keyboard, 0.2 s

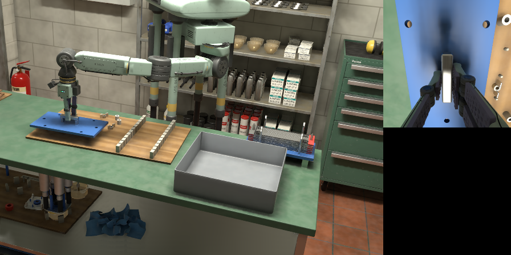R -450 776 1729, 0 100 0, 23 0 97, 15. Base. Camera 870, 3 42 91, 100 -7 0

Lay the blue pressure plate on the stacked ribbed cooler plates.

> d5 r3 x15
